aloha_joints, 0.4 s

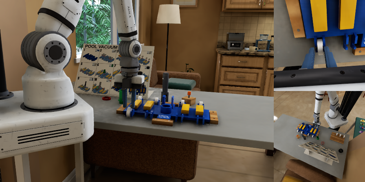R joints -14 25 142 0 13 -32, 376 80 876, 0 0 -100, 72 -69 0, 23. Torso joints 534. Base. Camera -60 -752 1169, 48 84 -24, 87 -49 2
[-0.247, 0.436, 2.473, 0.004, 0.235, -0.563, 0.21, 0.534, 0.000, 0.000, 0.000]

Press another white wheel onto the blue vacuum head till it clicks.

[-0.470, 0.320, 2.488, 0.005, 0.337, -0.342, 0.34, 0.534, 0.000, 0.000, 0.000]
